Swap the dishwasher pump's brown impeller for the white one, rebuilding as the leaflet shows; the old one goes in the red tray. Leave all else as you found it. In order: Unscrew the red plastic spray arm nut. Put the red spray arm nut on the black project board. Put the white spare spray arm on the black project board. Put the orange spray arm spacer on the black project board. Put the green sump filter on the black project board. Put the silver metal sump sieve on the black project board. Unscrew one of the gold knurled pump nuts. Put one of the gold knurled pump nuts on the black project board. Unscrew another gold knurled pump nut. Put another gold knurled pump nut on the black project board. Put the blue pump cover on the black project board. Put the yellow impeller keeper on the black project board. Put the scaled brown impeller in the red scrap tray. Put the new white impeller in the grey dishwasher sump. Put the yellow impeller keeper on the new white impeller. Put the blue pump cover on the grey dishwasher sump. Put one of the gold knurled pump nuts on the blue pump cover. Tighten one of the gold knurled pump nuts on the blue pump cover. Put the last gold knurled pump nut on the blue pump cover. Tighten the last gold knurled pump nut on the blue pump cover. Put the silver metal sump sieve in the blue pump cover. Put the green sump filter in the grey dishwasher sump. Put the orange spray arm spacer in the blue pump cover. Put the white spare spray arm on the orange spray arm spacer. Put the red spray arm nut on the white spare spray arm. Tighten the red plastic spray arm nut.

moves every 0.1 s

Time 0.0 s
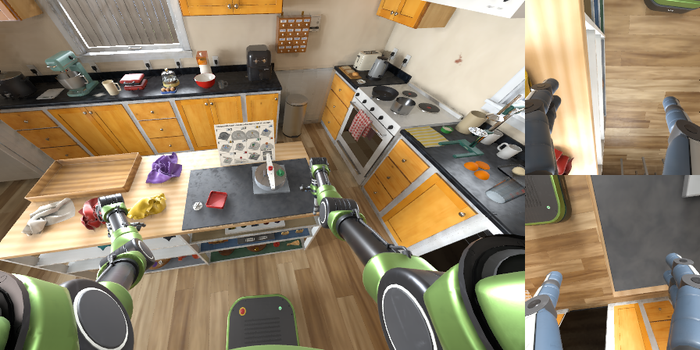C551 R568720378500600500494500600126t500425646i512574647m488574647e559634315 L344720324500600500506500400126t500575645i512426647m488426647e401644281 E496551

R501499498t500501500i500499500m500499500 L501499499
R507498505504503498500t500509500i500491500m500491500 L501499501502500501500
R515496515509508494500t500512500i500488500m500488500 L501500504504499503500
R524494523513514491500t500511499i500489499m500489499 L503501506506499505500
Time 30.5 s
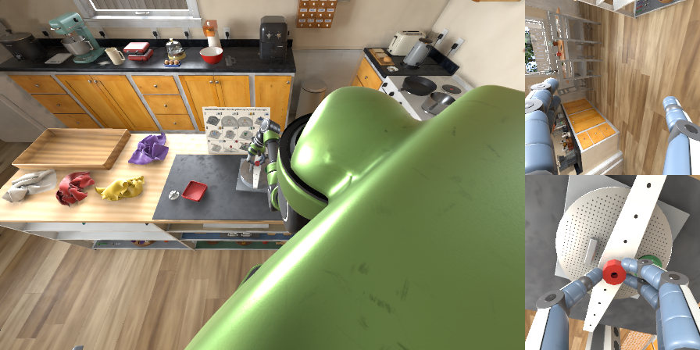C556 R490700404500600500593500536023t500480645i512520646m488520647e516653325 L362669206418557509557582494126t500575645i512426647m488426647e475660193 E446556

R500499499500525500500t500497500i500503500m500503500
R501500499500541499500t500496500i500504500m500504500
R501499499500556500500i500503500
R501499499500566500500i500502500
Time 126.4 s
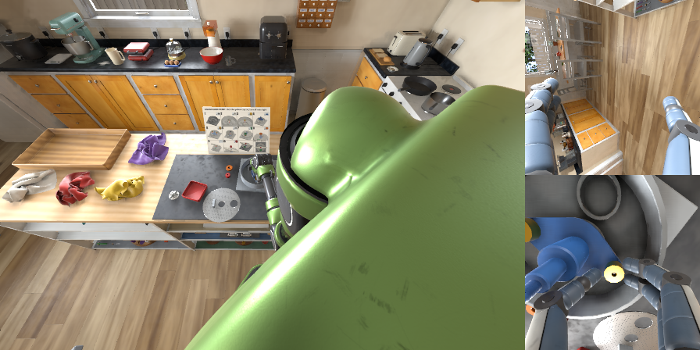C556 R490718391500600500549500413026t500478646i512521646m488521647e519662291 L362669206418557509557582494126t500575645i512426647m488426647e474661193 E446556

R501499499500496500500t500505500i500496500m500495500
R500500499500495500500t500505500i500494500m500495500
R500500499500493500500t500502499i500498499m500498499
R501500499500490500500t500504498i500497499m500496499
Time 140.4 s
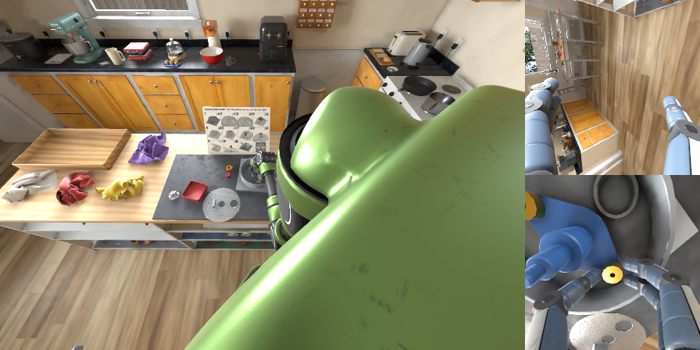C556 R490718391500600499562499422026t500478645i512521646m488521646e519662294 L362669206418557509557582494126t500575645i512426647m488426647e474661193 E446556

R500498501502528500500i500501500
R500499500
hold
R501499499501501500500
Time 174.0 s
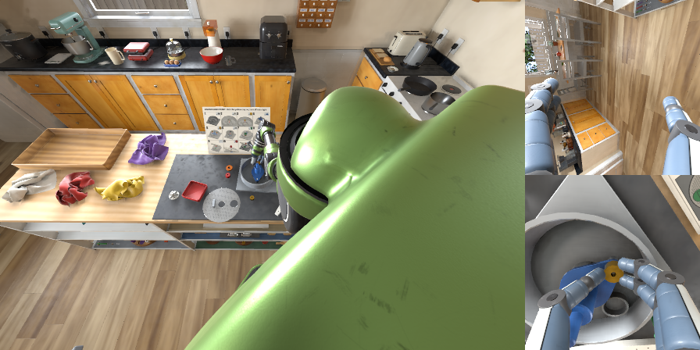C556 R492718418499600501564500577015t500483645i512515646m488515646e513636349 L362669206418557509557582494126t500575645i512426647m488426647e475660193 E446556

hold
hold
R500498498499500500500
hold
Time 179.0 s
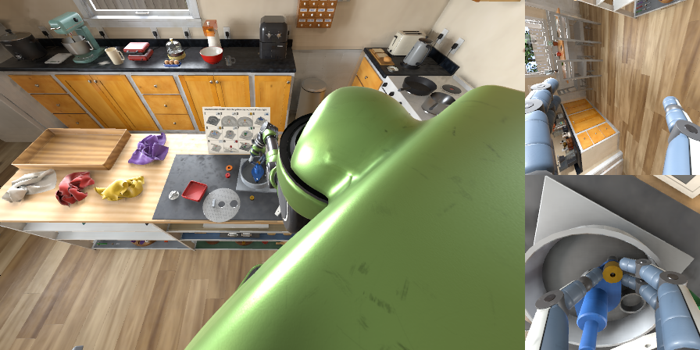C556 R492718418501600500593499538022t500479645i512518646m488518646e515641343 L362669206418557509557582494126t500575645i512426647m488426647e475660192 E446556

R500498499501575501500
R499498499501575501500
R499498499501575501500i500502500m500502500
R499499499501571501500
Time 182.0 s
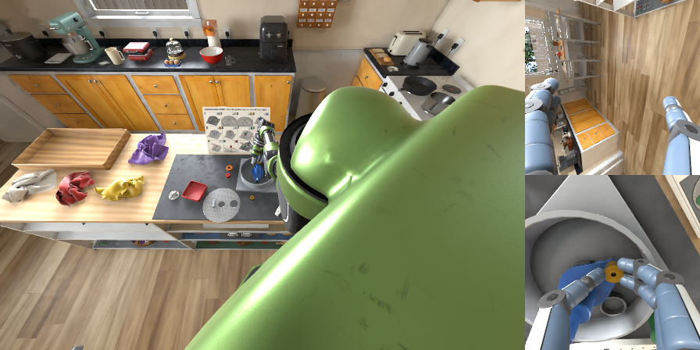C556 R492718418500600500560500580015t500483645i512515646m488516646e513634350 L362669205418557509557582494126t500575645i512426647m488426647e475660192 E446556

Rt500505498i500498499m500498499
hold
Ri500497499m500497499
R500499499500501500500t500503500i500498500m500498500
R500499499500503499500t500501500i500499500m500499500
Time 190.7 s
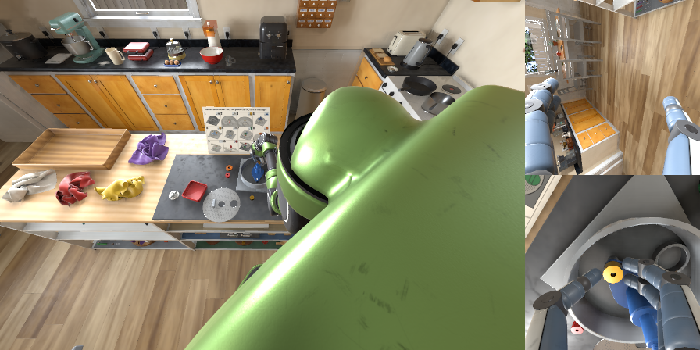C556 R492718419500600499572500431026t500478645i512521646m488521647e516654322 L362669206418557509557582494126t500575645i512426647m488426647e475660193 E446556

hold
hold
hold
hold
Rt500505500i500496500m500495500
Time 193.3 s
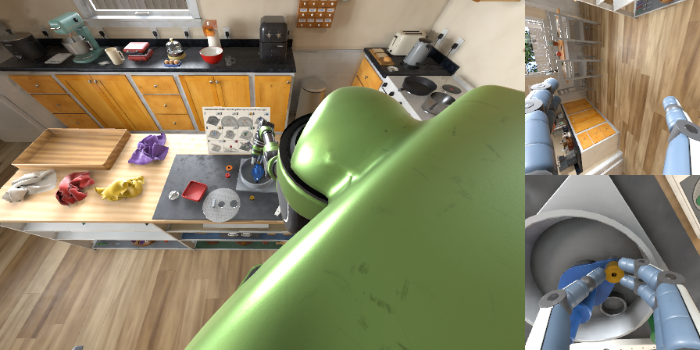C556 R491718418500600500560500580015t500483645i512516646m488516646e512634350 L362669205418557509557582494126t500575645i512426647m488426647e475660192 E446556

R501499499500507500500t500502500i500499500m500498500
R501499500500527500500t500499500i500501500m500501500
R500499500500549500500t500498500i500502500m500502500
R500499500500565500500t500497500i500504500m500504500
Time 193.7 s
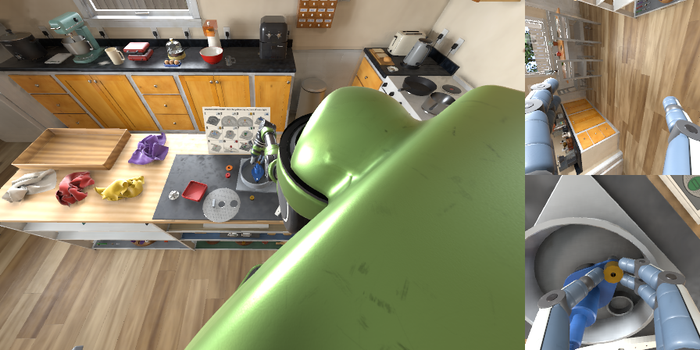C556 R492718418501600500577500563019t500481645i512517646m488517646e514638346 L362669206418557509557582494126t500575645i512426647m488426647e475660193 E446556

R500499499500572500500t500498499i500504500
R500498499501575501500
R500498498501575501500
R499498498501576501500
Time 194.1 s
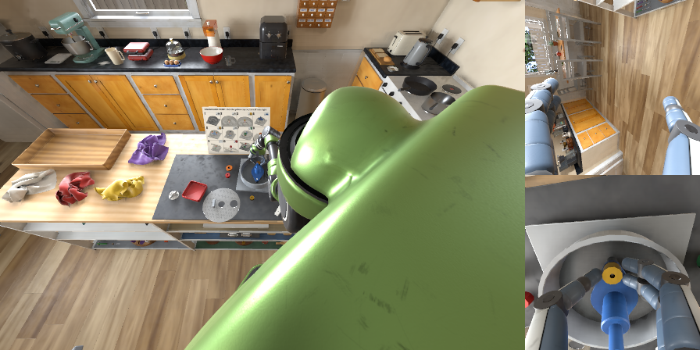C556 R492718418501600499599499486024t500479645i512520646m488520647e516650331 L362669206418557509557582494126t500575645i512426647m488426647e474660192 E446556

R499498499501571501500
R499498500502552501500
Ri500501500m500501500
Rt500499501
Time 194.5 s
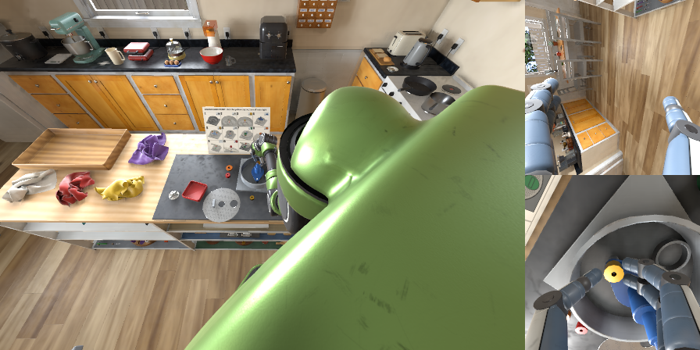C556 R491718419500600500570500429024t500479645i512521646m488520647e516655321 L362669206418557509557582494126t500575645i512426647m488426647e475660193 E446556

Rm500502500
Rt500499501
Ri500501500
Rt500505500i500496500m500495500
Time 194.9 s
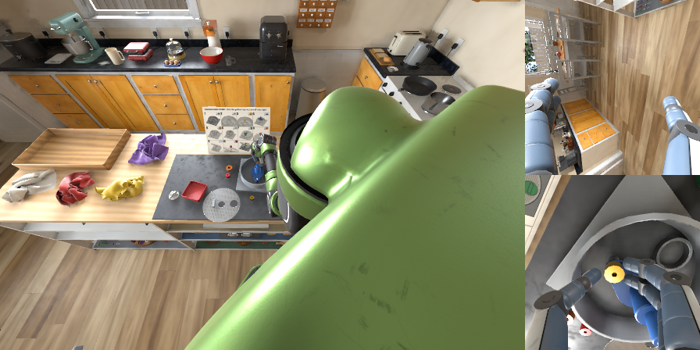C556 R491718419500600500569500427027t500477646i512522646m488522647e516655320 L362669206418557509557582494126t500575645i512426647m488426647e475660193 E446556

R500499499500499500500
R500499499500497500500t500505500i500496500m500495500
R501499499500496500500t500505500i500496500m500495500
R501499499500495500500t500501500i500500501m500499500
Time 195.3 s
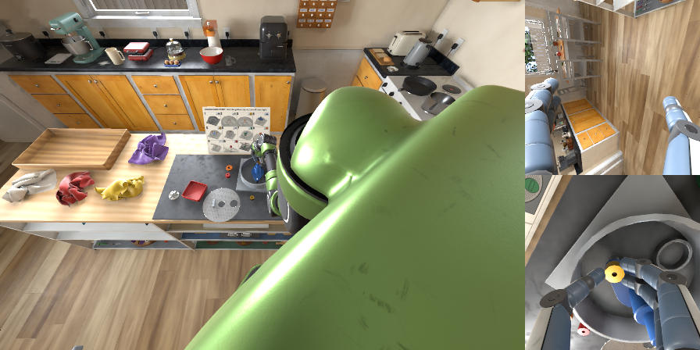C556 R491718419500600500570500429018t500483646i512518647m488517647e516655321 L362669206418557509557582494126t500575645i512426647m488426647e475660193 E446556

R501499499500496500500t500504498i500498499m500496498
R500500498500484500500t500507497i500495498m500494498
R500500498500463500500t500508497m500494498
R500499498500443500500m500494498
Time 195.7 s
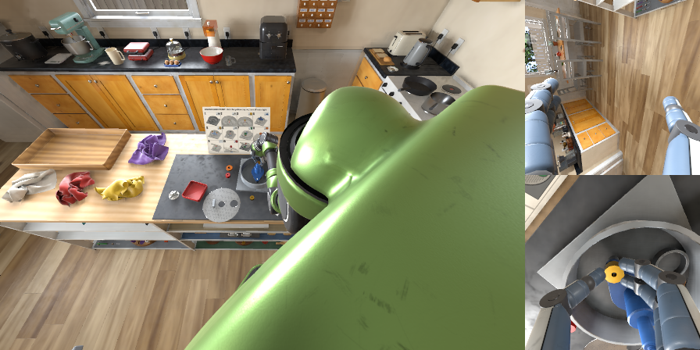C556 R491718418501600500586499448015t500483645i512516646m488516646e516654323 L362669206418557509557582494126t500575645i512426647m488426647e475660193 E446556

R500499498500432500500t500509497i500495499m500493498
R501499498500427501500
R501499498500426501500
R501499498499426501500
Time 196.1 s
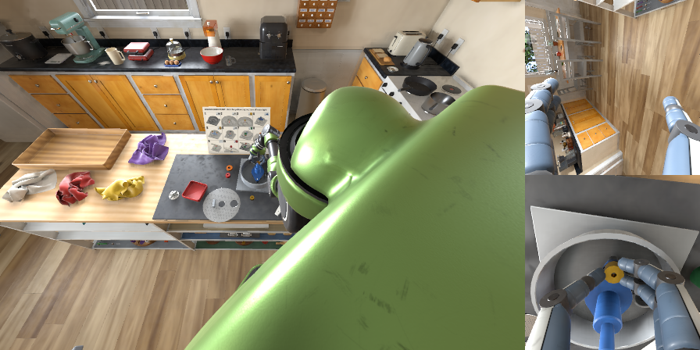C556 R491718418501600501596499527015t500483645i512515646m488515646e516647336 L362669206418557509557582494126t500575645i512426647m488426647e475660193 E446556

R501499498499426500500
R501498498499438500500
R501498498498460501500
hold
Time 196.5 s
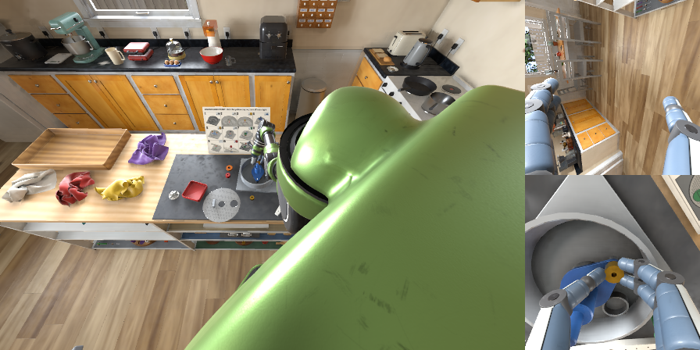C556 R492718418500600500562500578015t500483645i512515646m488516646e513636349 L362669206418557509557582494126t500575645i512426647m488426647e475660193 E446556

R501499499499494500500
hold
hold
R501499499500502499500t500507497i500497499m500495498
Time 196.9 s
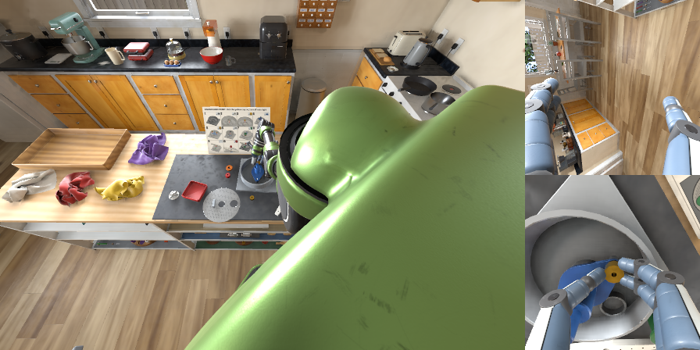C556 R491718418500600500560500580015t500483645i512516646m488516646e513634351 L362669206418557509557582494126t500575645i512426647m488426647e475660193 E446556

R501499499500507499500t500502499i500499499m500498499
R501499499501527500500t500499500i500501500m500501500
R501499500501549500500t500498500i500502500m500502500
R500499499501565500500t500497500i500504500m500504500
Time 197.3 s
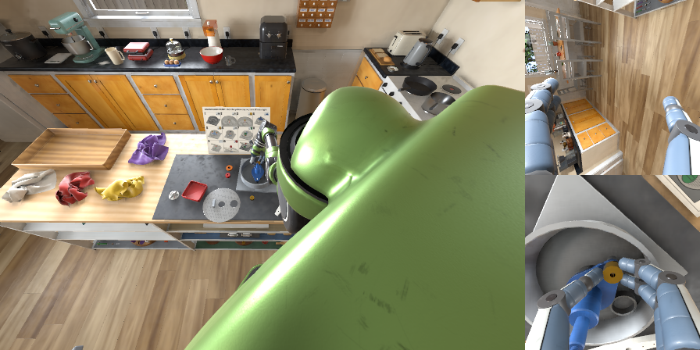C556 R492718418501600500583499556020t500480646i512517646m488517646e514639346 L362669206418557509557582494126t500575645i512426647m488426647e475660192 E446556

R500498499500573501500t500497500i500505500m500505500
R499498499500575501500
R499499499500576501500m500502500
R499499499501575501500m500501500
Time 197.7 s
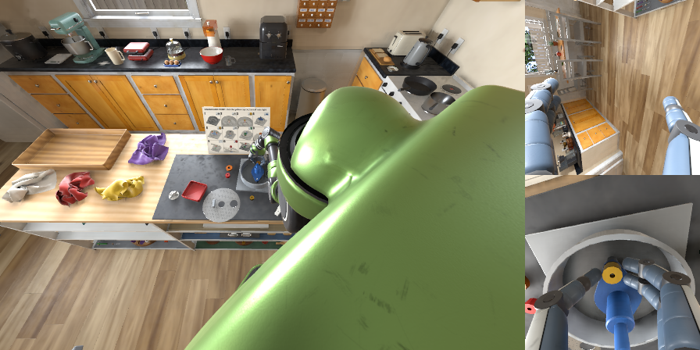C556 R492718418501600499597498475026t500478645i512521646m488521646e516650331 L362669206418557509557582494126t500575645i512426647m488426647e474660193 E446556

R499499499502571501500t500499500
R499498499502551501500
R499498500502529501500
Ri500501500
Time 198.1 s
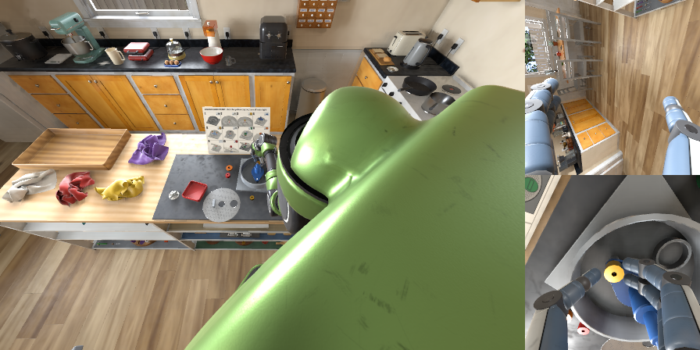C556 R491718419499600500569500428027t500477646i512521646m488521646e516655321 L362669206418557509557582494126t500575645i512426647m488426647e475660193 E446556

hold
hold
hold
R500499498500499500500t500505500i500496500m500495500
R500499498500497500500
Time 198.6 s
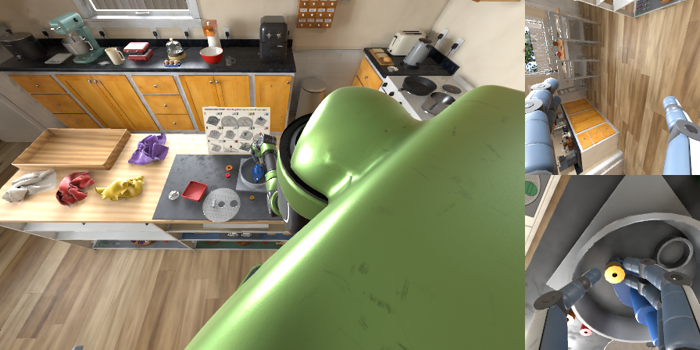C556 R491718419500600500568500427026t500478646i512521646m488521646e516655320 L362669206418557509557582494126t500575645i512426647m488426647e475660193 E446556

R501499498500496500500t500505500
R501499499500495499500t500505500i500496500m500495500
R501499499500495500500i500496500
R500499499500492500500t500500499i500496501m500501500
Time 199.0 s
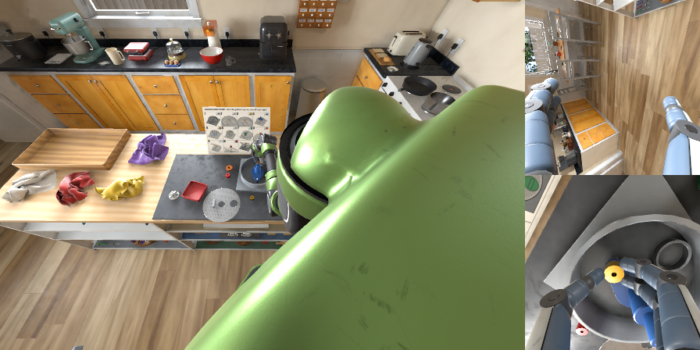C556 R491718419500600500572500431017t500483646i512517646m488517647e516655321 L362669206418557509557582494126t500575645i512426647m488426647e475660193 E446556

R500499499500474500500t500503499i500499500m500498499
R500499498500453500500t500507497i500497498m500495498
R500499498500437500500t500509497i500496498m500493498
R500499498500429501500t500509497i500496498
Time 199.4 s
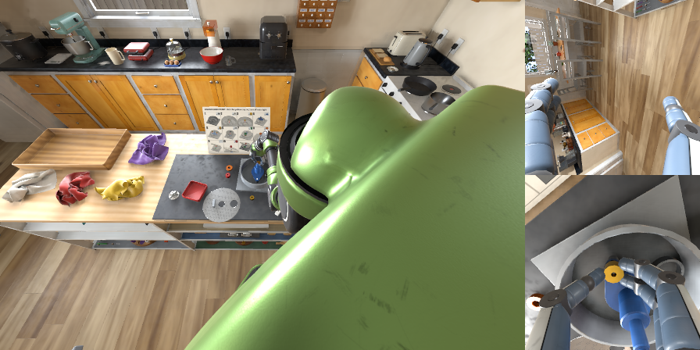C556 R491718418501600500594499465016t500483645i512516646m488516646e516652327 L362669206418557509557582494126t500575645i512426647m488426647e475660193 E446556

R501498498500427501500t500510497i500495498m500493498
R501498498500426501500
R501498498499426501500
R501498498499429501500
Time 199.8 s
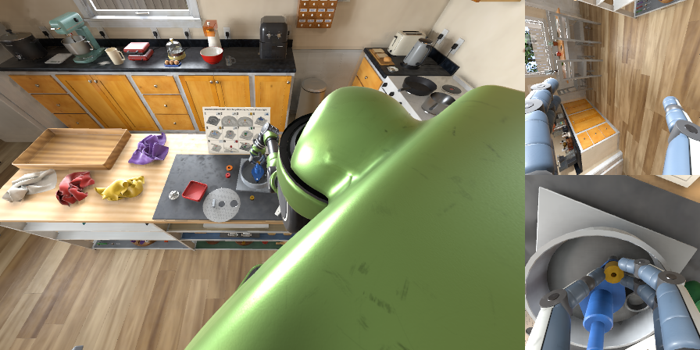C556 R491718418501600501589499546015t500483645i512516646m488515646e515642342 L362669206418557509557582494126t500575645i512426647m488426647e475660193 E446556

R501498498498449501500
R501498498499471500500
hold
hold
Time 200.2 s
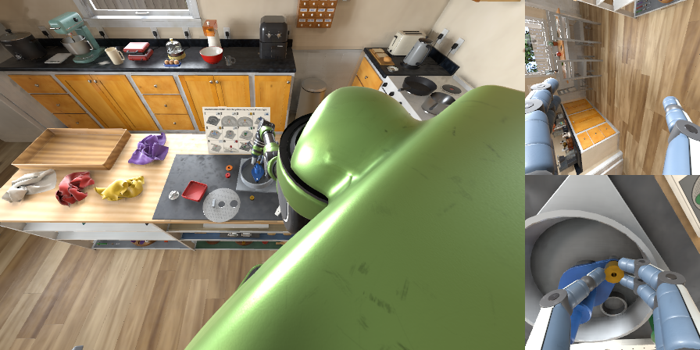C556 R492718417500600500560500580015t500483645i512516646m488515646e513635350 L362669205418557509557582494126t500575645i512426647m488426647e475660192 E446556

hold
hold
R500498499500502500500t500505498i500497499m500496499
R500498499500508500500t500499500i500499500m500499500
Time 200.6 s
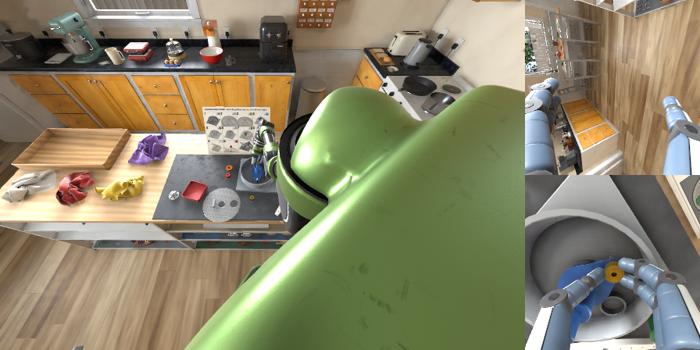C556 R492718418500600500560500580015t500484645i512516646m488516647e513635350 L362669206418557509557582494126t500575645i512426647m488426647e475660192 E446556

R500499500500527500500t500498500i500501500m500501500
R500499500500549500500t500498500i500503500m500503500
R500499499500565500500t500497500i500505500m500504500
R500498499501573501500t500497500m500504500
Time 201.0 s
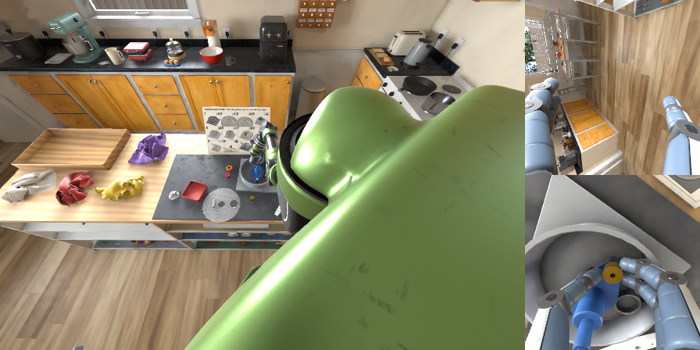C556 R491718418501600500583499556020t500480646i512518646m488518647e515641343 L362669205418557509557582494126t500575645i512426647m488426647e475660192 E446556

R500498499501575501500i500502500
R500498499501575501500m500502500
R499499499501575501500
R499499499501571501500i500501501
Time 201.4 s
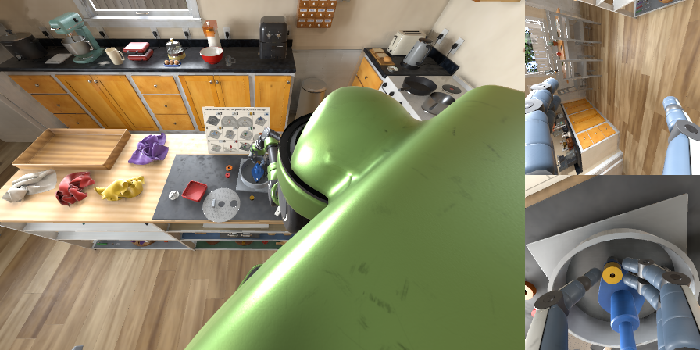C556 R492718418501600499594499465026t500477646i512521646m488521647e516652327 L362669206418557509557582494126t500575645i512426647m488426647e474660193 E446556

R499499499502551501500
R499498500502529501500
hold
hold
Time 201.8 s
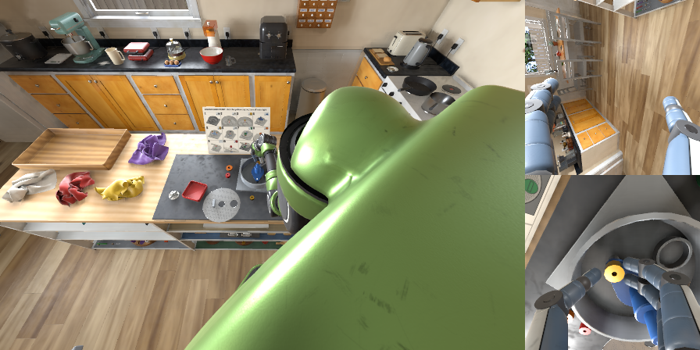C556 R491718419499600500569500427027t500477646i512522647m488521647e516655321 L362669206418557509557582494126t500575645i512426647m488426647e475660193 E446556

hold
hold
R501499498500498500500t500506500i500494500m500494500
hold
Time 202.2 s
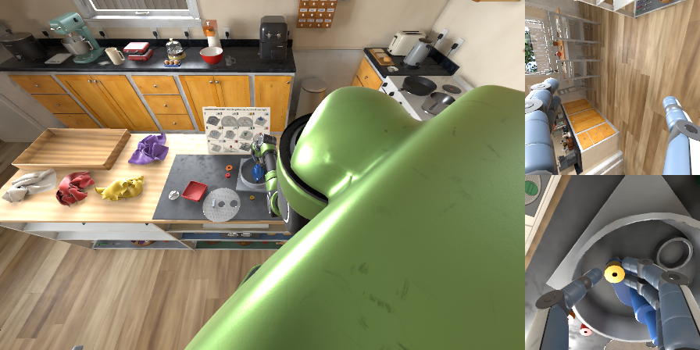C556 R491718419500600500569500427022t500480646i512519647m488519647e516655320 L362669206418557509557582494126t500575645i512426647m488426647e475660193 E446556

R501499498500496500500t500506500i500494500m500494500
R500499499500495499500t500502499i500498499m500498499
R500499499500495499500t500505497i500496498m500496498
R500499499500492500500t500509496i500494497m500494497
